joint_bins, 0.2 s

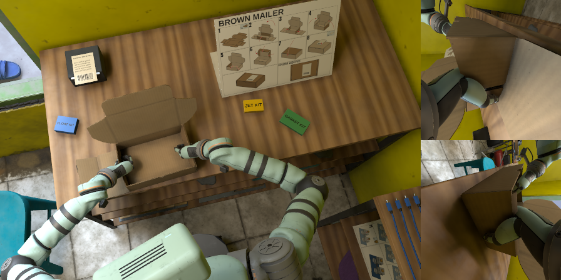R joints 40 46 -50 109 65 -55 -29, 475 -97 22, 55 -3 -84, -4 100 -7, 14, tips 10 32 104, 17 57 104, 3 59 104. L joints 25 45 -42 115 40 -50 -17, 471 131 15, 65 11 -76, -20 98 -2, 0, tips 8 -28 104, 17 -36 103, 4 -39 104. Torso joints 262. Base. Camera 76 -74 1296, 31 -7 -95, -19 -98 2

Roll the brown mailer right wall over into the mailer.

139 131 125 126 151 117 134 0 130 137 122 128 122 125 129 124 126 128 128 128 128 128 128 128 0 128 128 128 128 128 128 128 128 128 128 128 128 128
